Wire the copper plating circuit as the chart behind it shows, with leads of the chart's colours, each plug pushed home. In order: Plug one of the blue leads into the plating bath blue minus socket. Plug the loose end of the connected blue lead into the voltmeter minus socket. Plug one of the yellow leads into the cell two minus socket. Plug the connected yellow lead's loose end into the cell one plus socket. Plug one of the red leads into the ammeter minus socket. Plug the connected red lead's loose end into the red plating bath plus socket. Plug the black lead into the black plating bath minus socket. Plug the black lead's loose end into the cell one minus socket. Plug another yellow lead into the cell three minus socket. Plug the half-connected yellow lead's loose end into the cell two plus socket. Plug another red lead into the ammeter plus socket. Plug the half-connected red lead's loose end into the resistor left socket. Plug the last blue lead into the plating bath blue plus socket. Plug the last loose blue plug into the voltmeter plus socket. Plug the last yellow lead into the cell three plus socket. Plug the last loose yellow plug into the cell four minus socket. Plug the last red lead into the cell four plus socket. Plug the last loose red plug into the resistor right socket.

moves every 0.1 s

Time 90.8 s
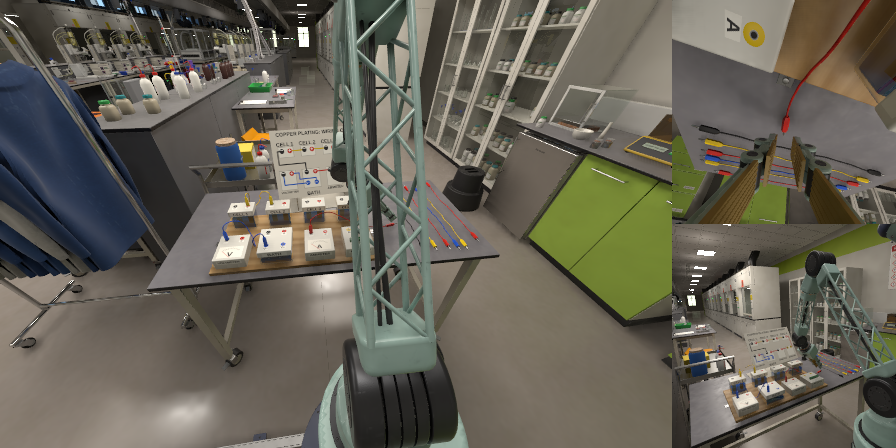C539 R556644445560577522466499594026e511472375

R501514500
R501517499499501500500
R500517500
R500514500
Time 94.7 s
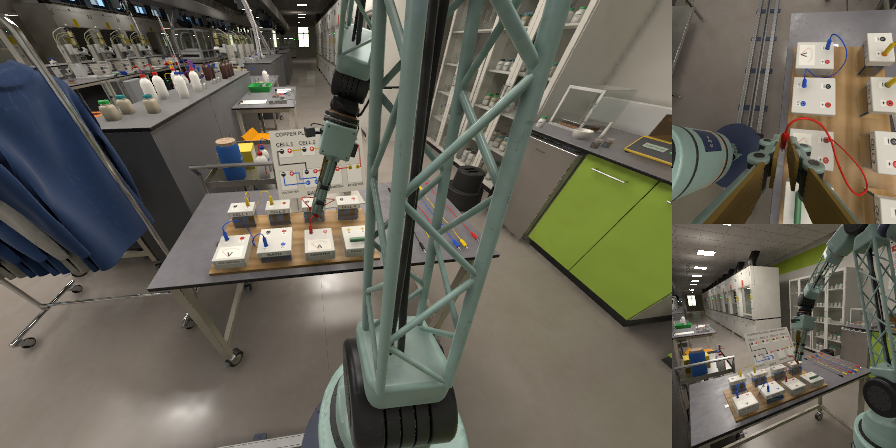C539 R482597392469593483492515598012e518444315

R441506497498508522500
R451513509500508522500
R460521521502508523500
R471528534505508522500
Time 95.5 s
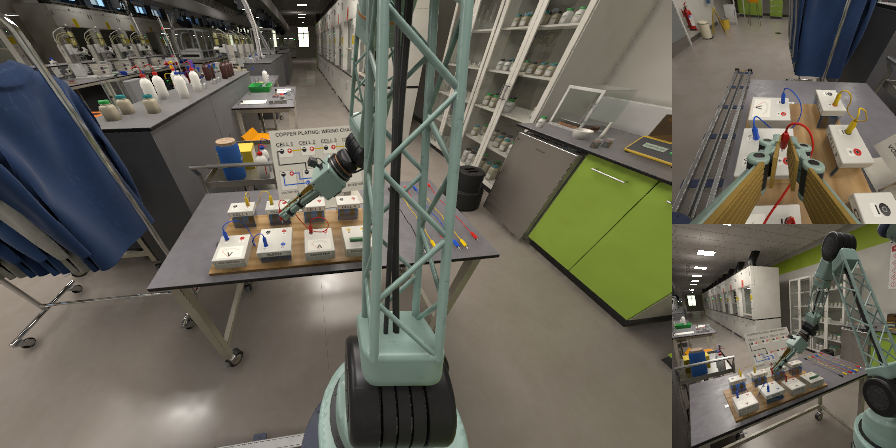C539 R456616411425567497500504600012e520458353

R498527509505503503500
R499519503
R500513501
R500505499
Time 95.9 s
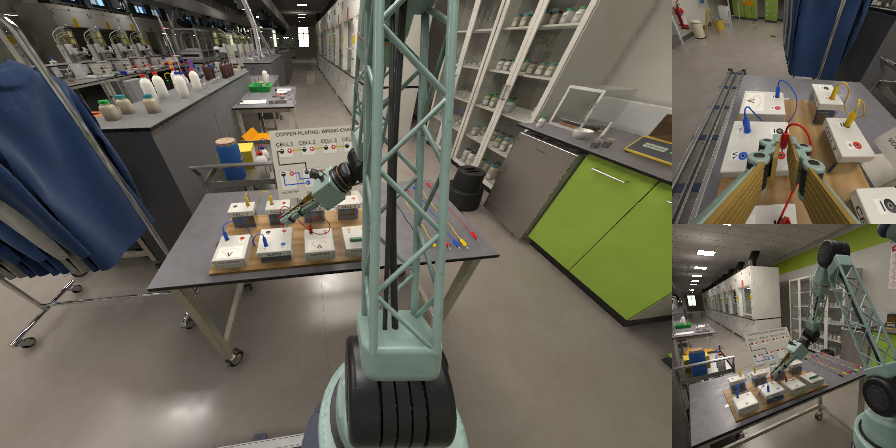C539 R455625413423564502503500600012e521463362

hold
hold
R500502500
R500505500501500501500
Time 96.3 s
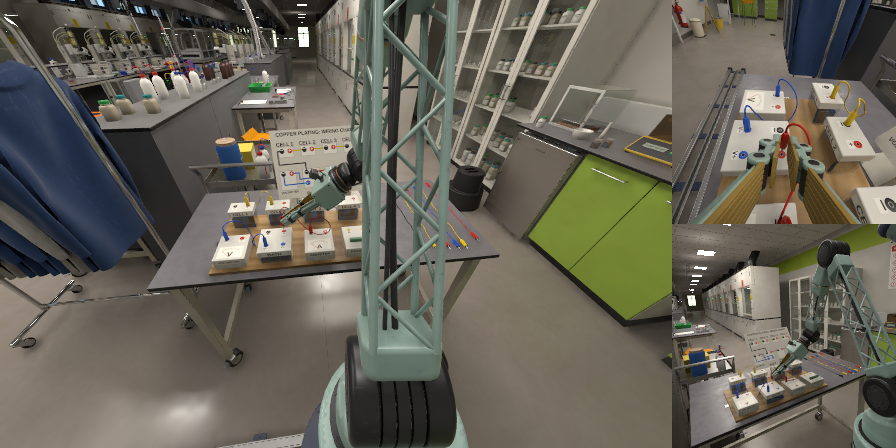C539 R455626413424565502503500600012e521463362

R501507499
R501509499
R500509500501500500500
R500509501
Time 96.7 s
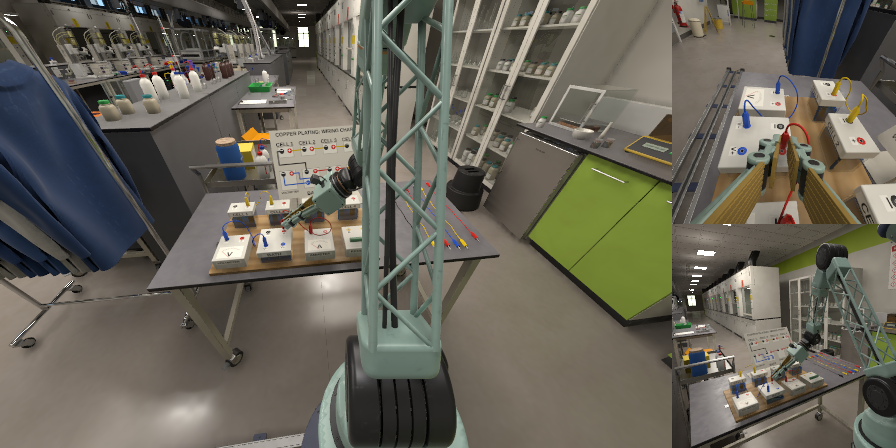C539 R456630413423564503503498600012e521466366

R500508500
R500510500
R500511500
R500510500
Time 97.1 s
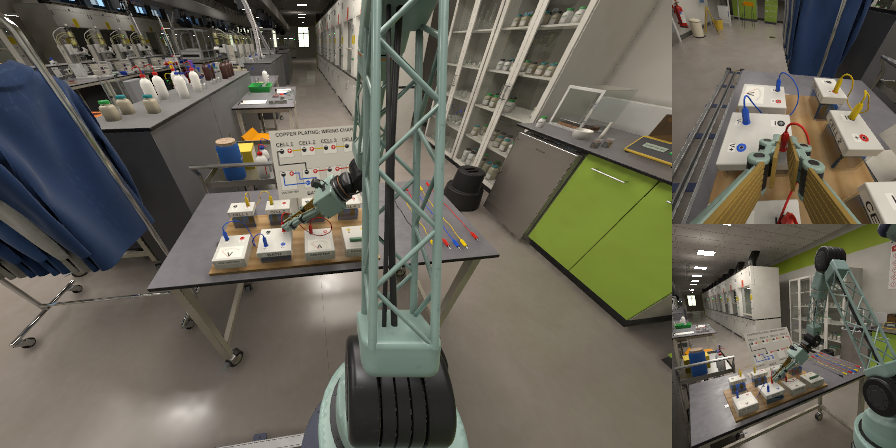C539 R456632413422563504503498600012e521468370

R500511500
R500510500
R500508500
hold
hold
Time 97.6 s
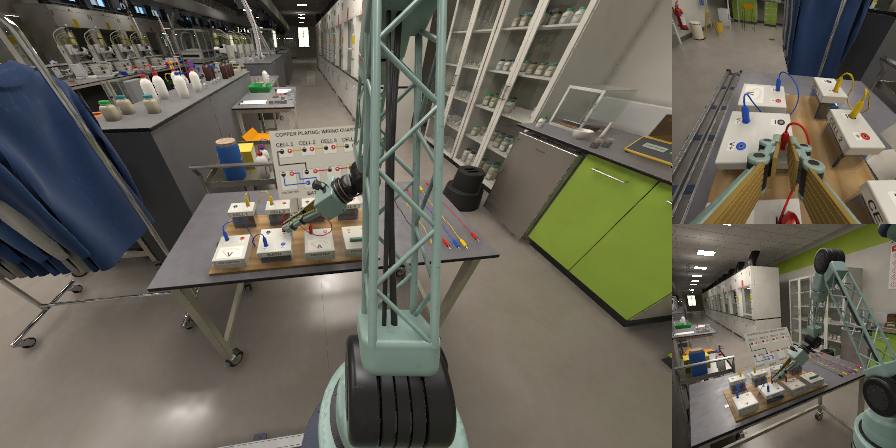C539 R456633413421562504503498600012e522469372

R500504500
R500501500499500497513
hold
R500501500
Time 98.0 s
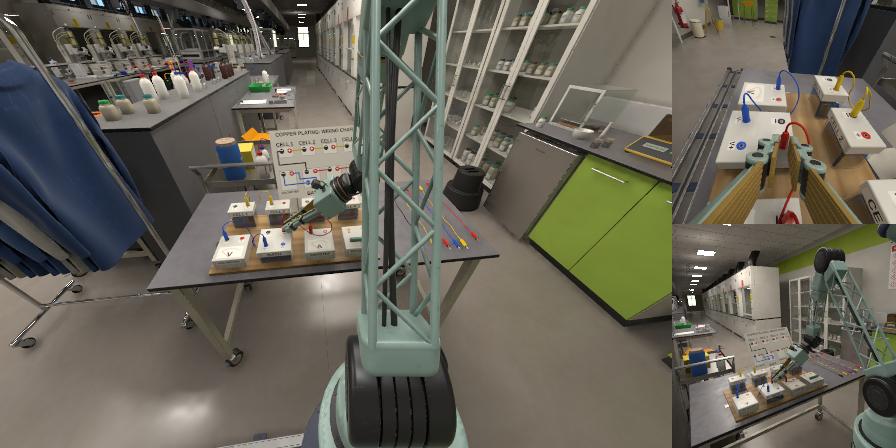C539 R456633413423563503503499600022e522469371

hold
R500499500
R503497500
R506494499
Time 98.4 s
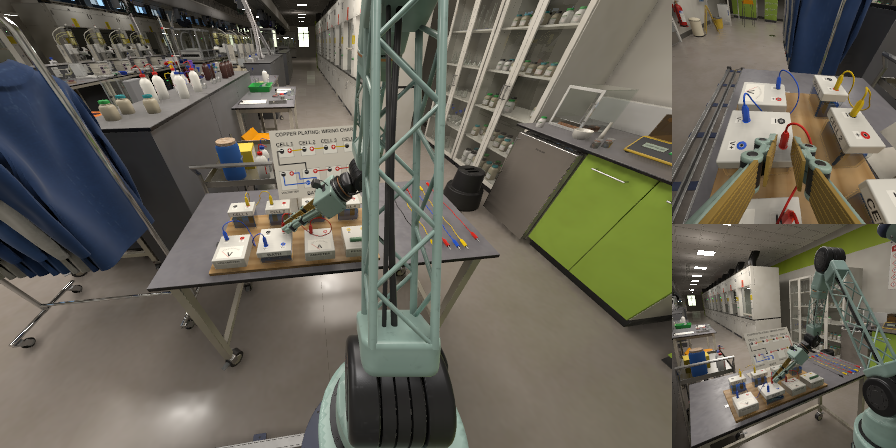C539 R456633413423564503503499600026e521468370

R512486499500502498500
R515479499500503496500
R514471499500505493500
R512468500499507490500
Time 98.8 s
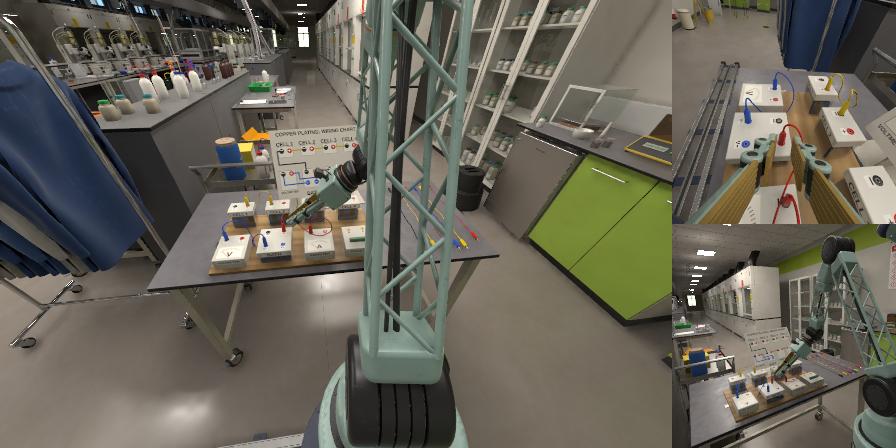C539 R462625413427568507507498600026e523460357

R511466499499508488500
R511468499498509487500
R511470500497509486500
R511471500497509486500
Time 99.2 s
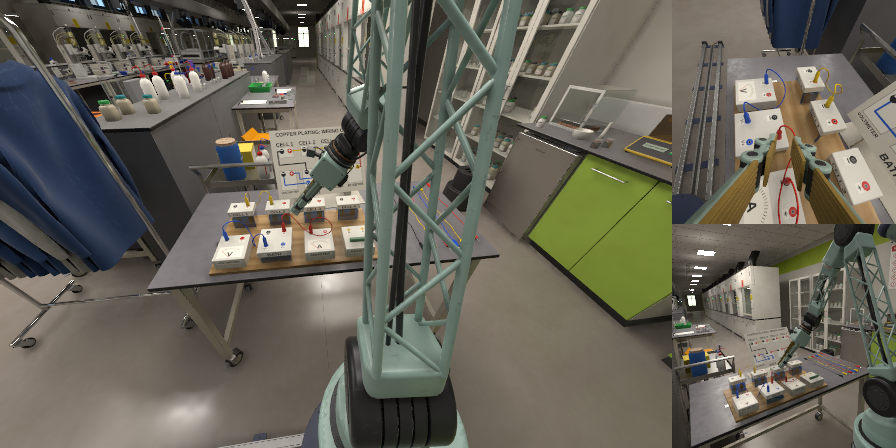C539 R467609412443581513522499598026e520449331

R516475501497510486500
R524482501496511486500
R529486502496511486500
R533490502495511485500
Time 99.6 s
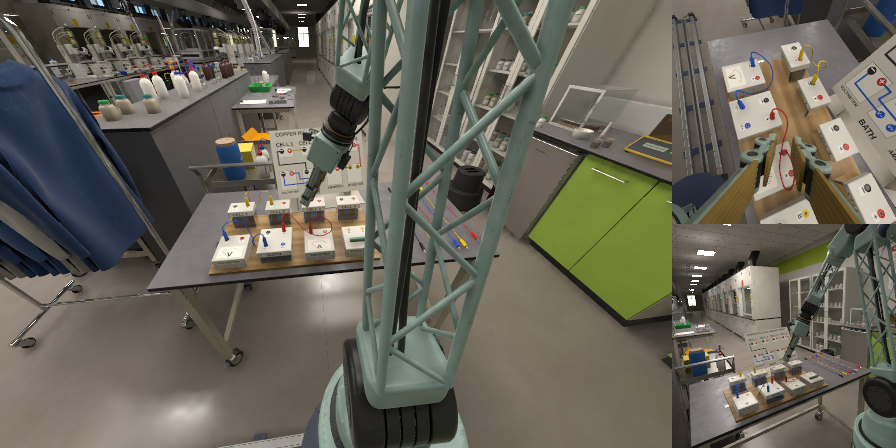C539 R478601413463591516536498593026e518444314

R541494502493512484500
R547499502492512483500
R553501502490513482500
R558500502489515481500
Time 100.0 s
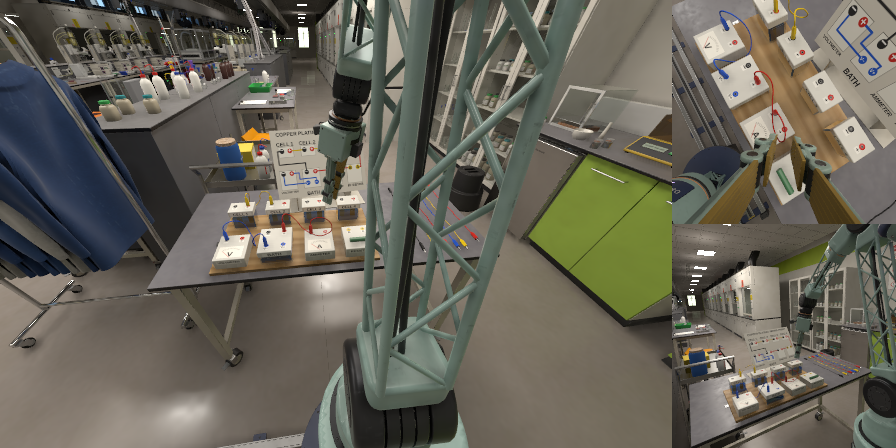C539 R498600413486599510553499585026e519444312

R563501503487517480500
R565500501485517479500
R566501502482517479500
R567502502481518480500
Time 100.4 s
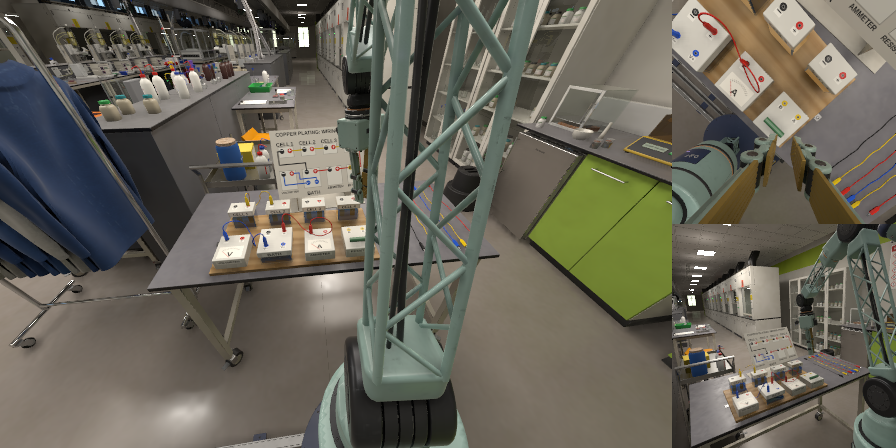C539 R525600414511599488572500569026e520447325

R564506502481517482500
R560511500480516483500
R554517500480515485500
R547523501481514487500
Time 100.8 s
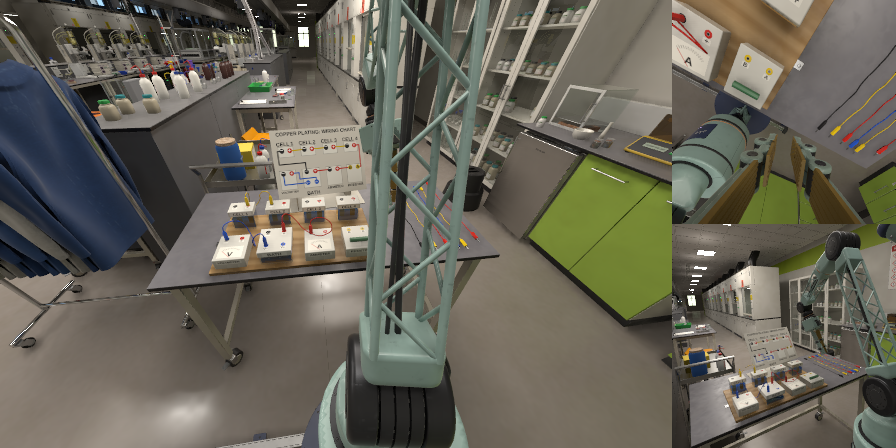C539 R550604415522588459587501549026e525457352

R542526500482513488500
R539529500483512490500
R537529499483511492500
R537529500483511493500
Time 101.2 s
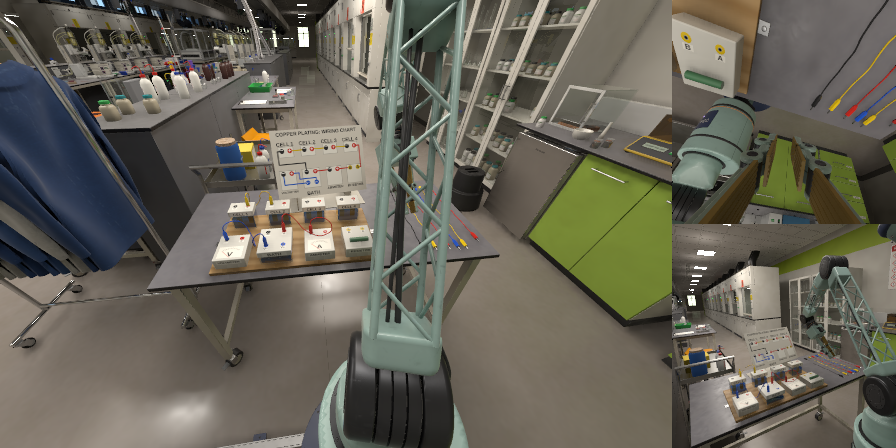C539 R566616415522573435595501532026e534475378

R535529501484511494500
R534530500484511495500
R532530499485510496500
R528535500486509497500
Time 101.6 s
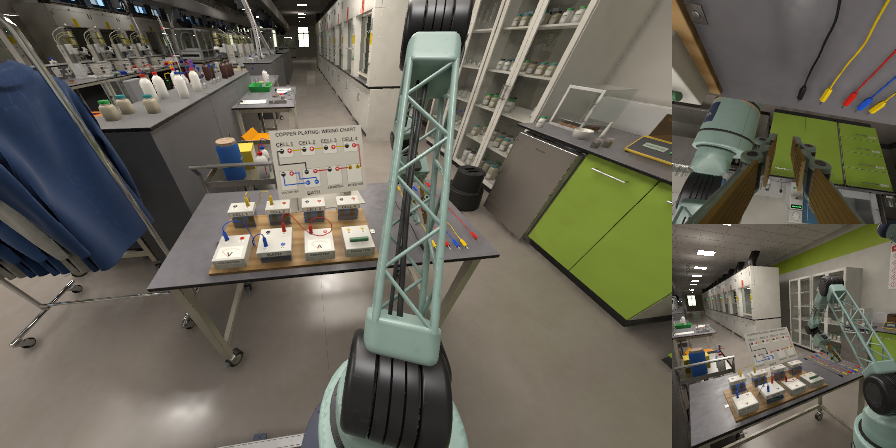C539 R580628416513555418599500515026e548497399

R522537499489507498500
R513536500493503499500
R505530499
R500521499500499499500
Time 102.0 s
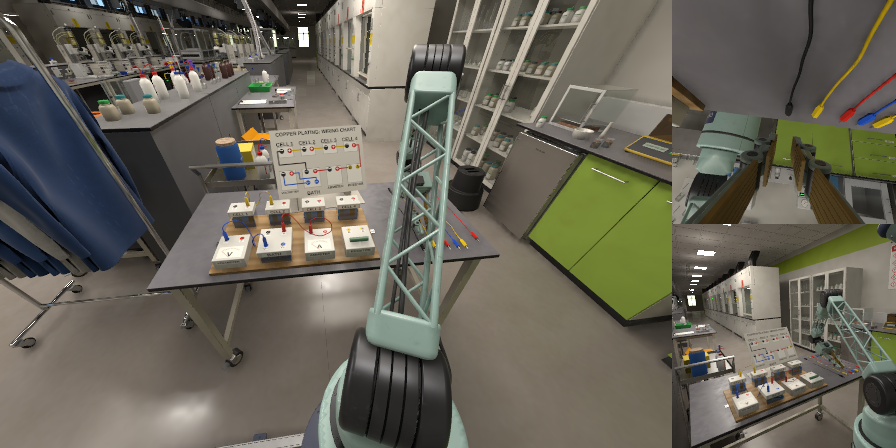C539 R585642416509547412600500510026e557515411

R500514500
hold
R499502500
hold
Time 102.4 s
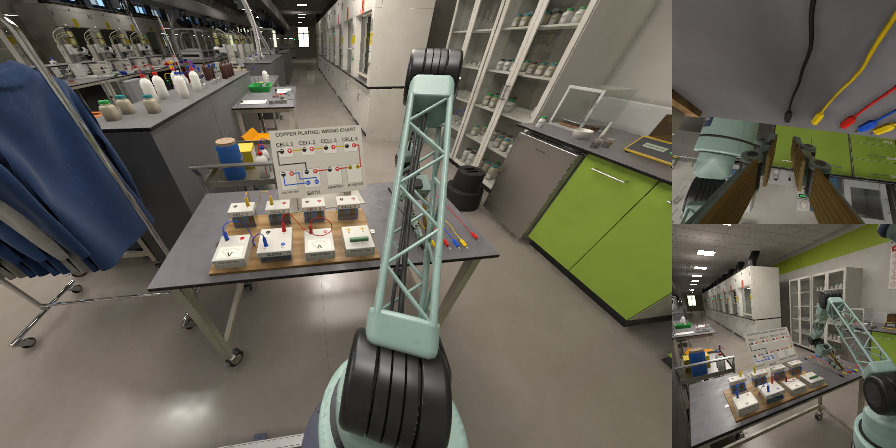C539 R585644416509548413599499510026e557517412

R500500500
hold
R500503500
R500508500501500500500
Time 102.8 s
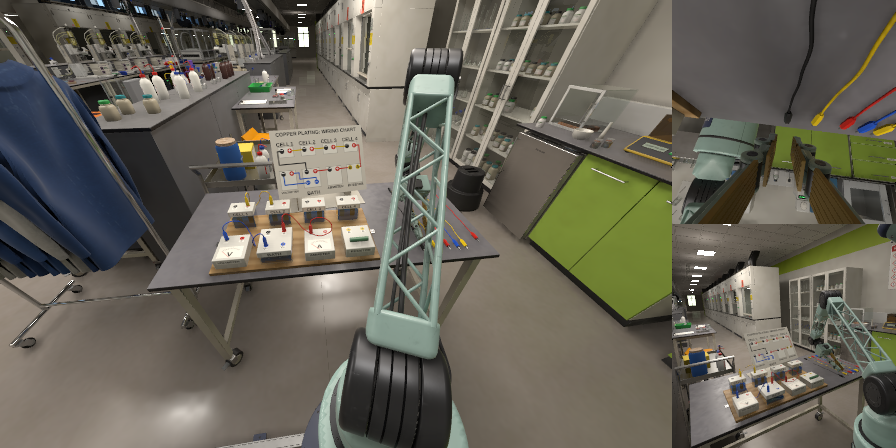C539 R585645416510548413599499510026e557517412

R501514500502499501500
R501517500502499501500
R501517500
R500515500501500500500
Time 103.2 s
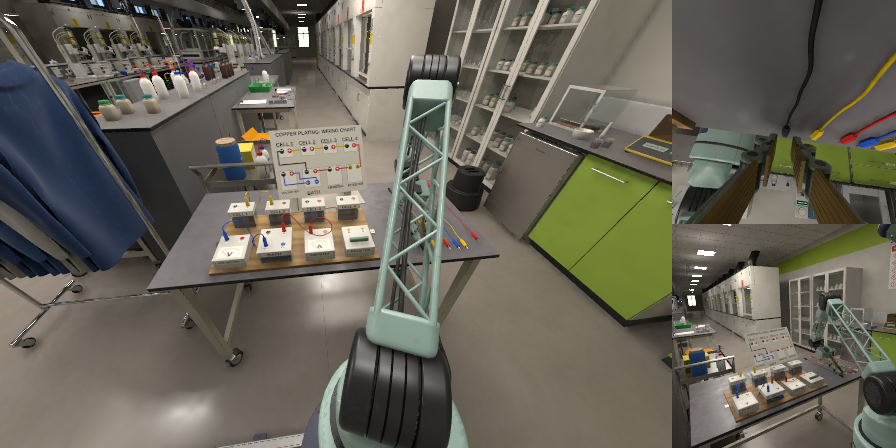C539 R586652416510549414599500511026e558520414

R500510500
R500506500
hold
hold
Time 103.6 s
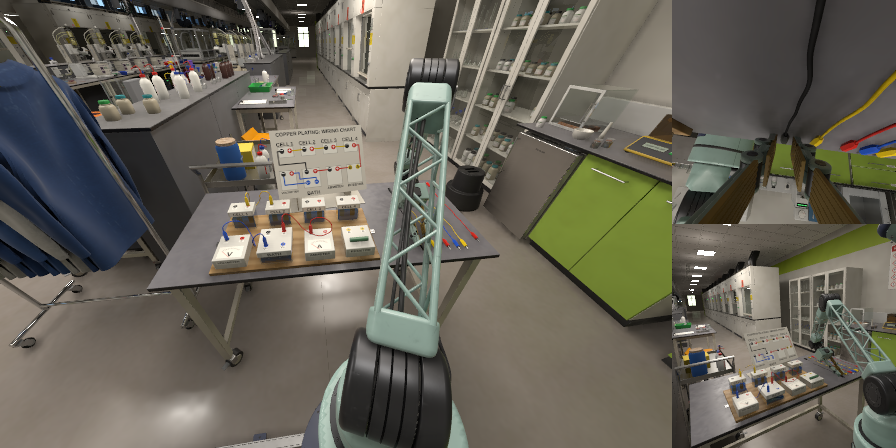C539 R586654416510550414599500511026e558522415

R500500500501500500474
hold
hold
hold
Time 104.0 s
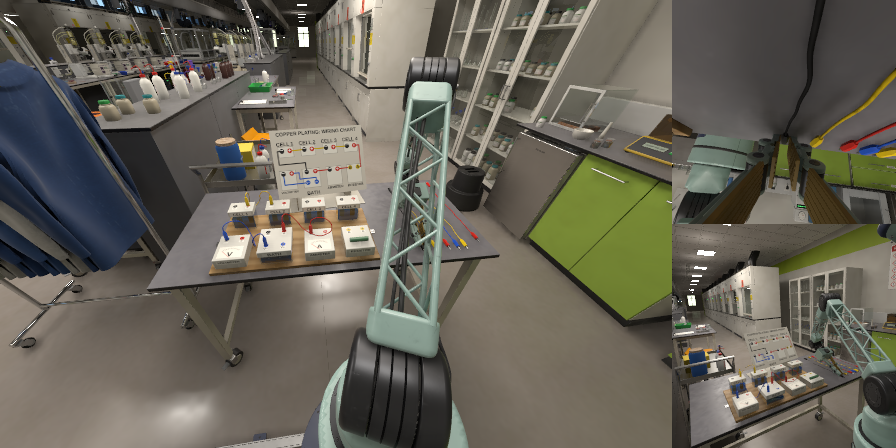C539 R586654416510550414599500511013e558521415

hold
hold
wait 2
R500495500
R499488500
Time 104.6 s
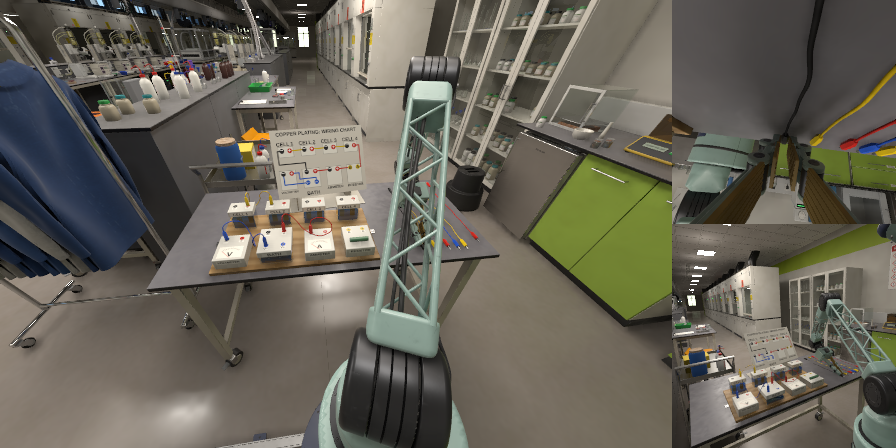C539 R586653416510550414599500511012e558521414

R497478499
R492468498502500500500
R483459496503499501500
R475452494505499501500
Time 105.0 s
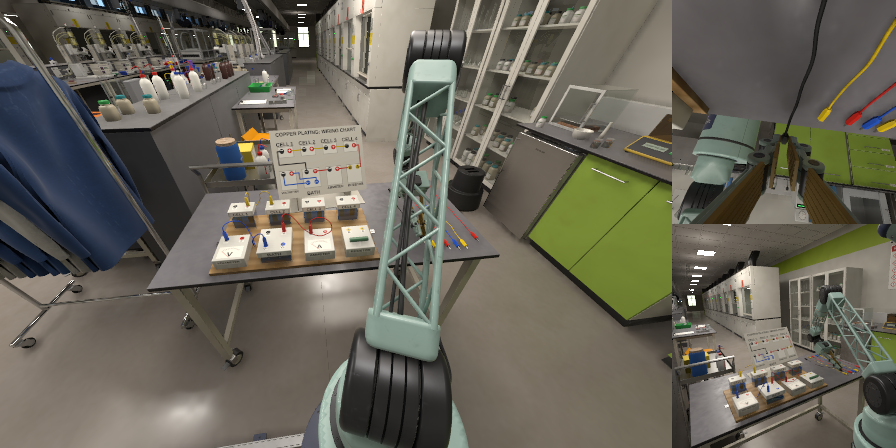C539 R580638415511554417599500513012e554509408

R467450492506500501500
R462450490507501501500
R459450490508501502500
R458449490508501502500
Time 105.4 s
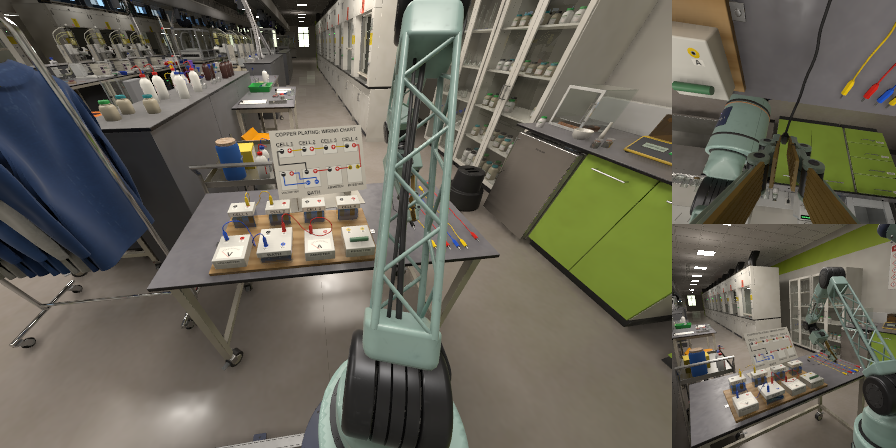C539 R564617410511565424599499514012e542486390

R458449489508501502500
R458449490508501502500
R457448490508501503500
R457448490508501503500
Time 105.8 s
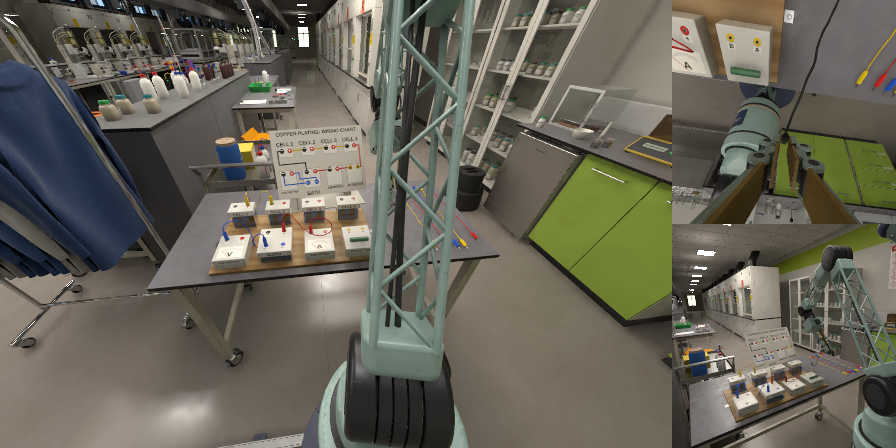C539 R546595406511575435599499515012e530467367

R460450491508501503500
R463452494508501503500
R476458505509501503500
R490465517511501503500
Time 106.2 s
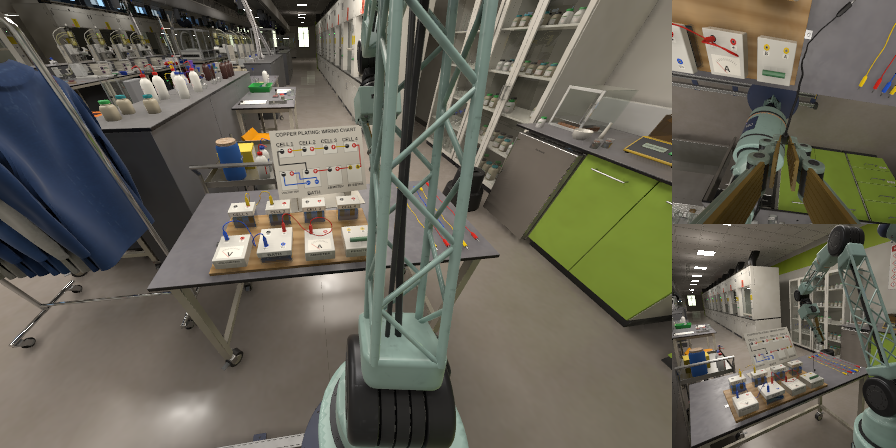C539 R534576406509584447599499515012e524455346

R509475532513501503500
R522483544515501503500
R531488552517500503500
R534489555519500502500
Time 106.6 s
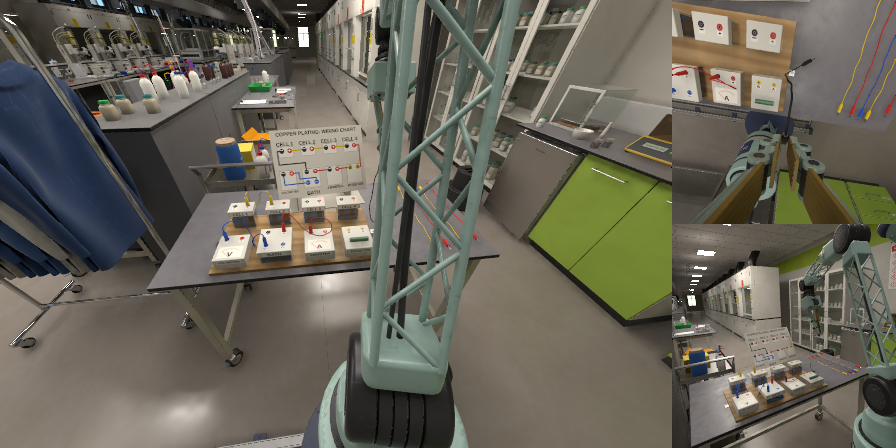C539 R542568424504594465599501514012e527453341

R535489555520500501500
R535490555520499501500
R532491550519499501500
R528492543517500501500
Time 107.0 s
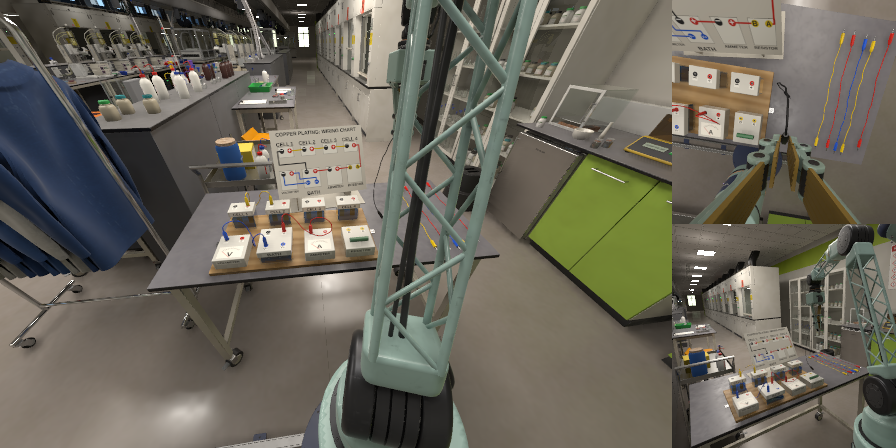C539 R556564446500599489599502515012e533453342

R521494532513500500500
R514496521509500499500
R507498511506500499500
hold
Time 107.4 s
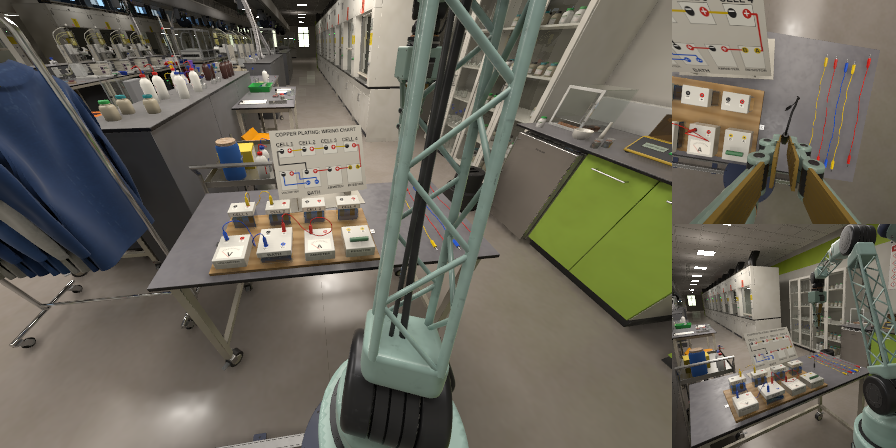C539 R561562453500600499599500515012e536453341

hold
hold
hold
hold
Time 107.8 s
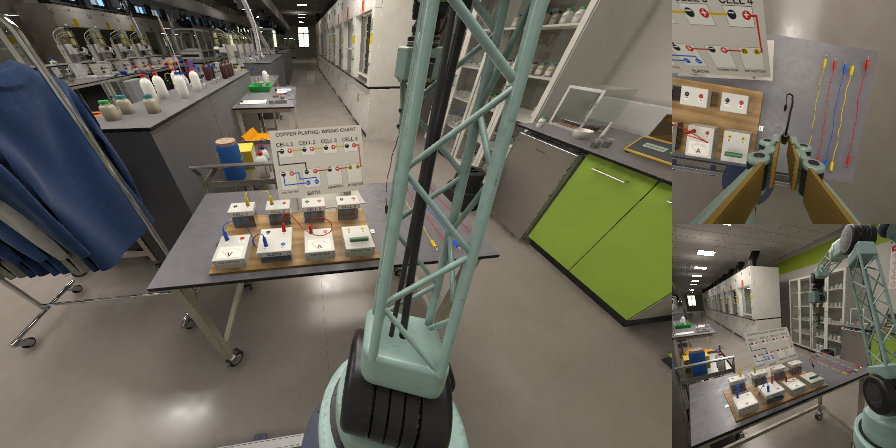C539 R561562453500600500599500515012e536453340

hold
hold
R500489500
R500476500
